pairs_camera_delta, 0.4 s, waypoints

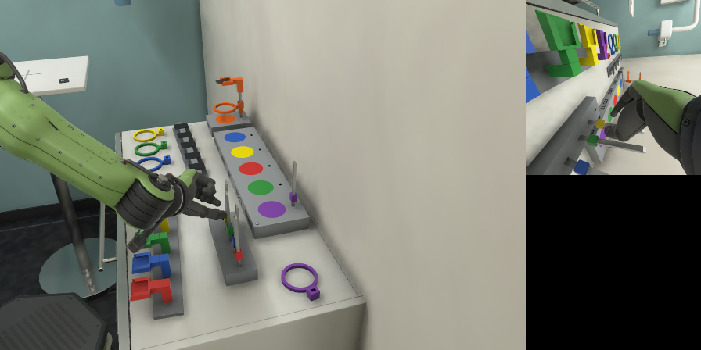R -89 64 853, 70 37 62, -37 -55 75, 11, tips 15 28 124, 15 65 126, 7 44 74, -10 40 66. Base. Camera 602, 0 -84 -54

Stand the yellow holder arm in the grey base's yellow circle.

position x=+5 y=+6 z=+6 rotation rx=-0.8 ry=+2.5 rz=+0.3 grip=-1 thumb thumb_x=+0 thumb_y=+0 thumb_z=+0 index index_x=+0 index_y=-1 index_z=+0 middle middle_x=+0 middle_y=+0 middle_z=-1 ring ring_x=+0 ring_y=+0 ring_z=+0 | base forward=+0 left=+0 turn_left=+0.0
